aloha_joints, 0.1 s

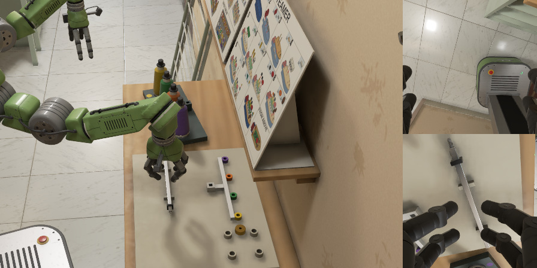R joints 37 4 65 44 78 -152 -116, 494 -431 108, 11 21 -97, -85 52 1, 25, tips 18 -21 147, 18 21 146, -18 20 146, -18 -21 146. L joints 18 -33 95 55 70 -159 142, 427 308 128, 0 0 -100, 0 -100 0, 126, tips 18 74 147, 18 -74 147, -18 -74 147, -18 74 147. Torso joints 736. Base. Camera 123 -1537 1144, 31 73 -61, 92 -38 1
[0.313, -0.578, 1.660, 0.956, 1.215, -2.772, 2.471, 1.00, 0.018, 0.074, 0.147, 0.018, -0.074, 0.147, -0.018, -0.074, 0.147, -0.018, 0.074, 0.147, 0.638, 0.077, 1.128, 0.765, 1.358, -2.645, -2.025, 0.20, 0.018, -0.021, 0.147, 0.018, 0.021, 0.146, -0.018, 0.020, 0.146, -0.018, -0.021, 0.146, 0.736, 0.000, 0.000, 0.000]

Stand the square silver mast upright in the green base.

[0.313, -0.578, 1.661, 0.954, 1.214, -2.773, 2.471, 1.00, 0.018, 0.074, 0.147, 0.018, -0.074, 0.147, -0.018, -0.074, 0.147, -0.018, 0.074, 0.147, 0.677, 0.131, 1.077, 0.723, 1.270, -2.629, -2.312, 0.20, 0.018, -0.021, 0.147, 0.018, 0.021, 0.146, -0.018, 0.021, 0.146, -0.018, -0.021, 0.146, 0.736, 0.000, 0.000, 0.000]
